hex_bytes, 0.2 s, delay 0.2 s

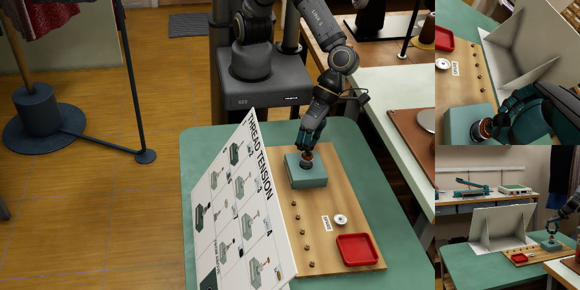R 214 721 792, 0 100 0, -73 0 -68, 18, tips 13 22 104, 20 52 104, 6 53 105. Base. Camera 840, -1 67 74, 100 2 0

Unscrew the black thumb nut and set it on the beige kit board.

8037FC801807801415F6F800800800800800800800800800800800800
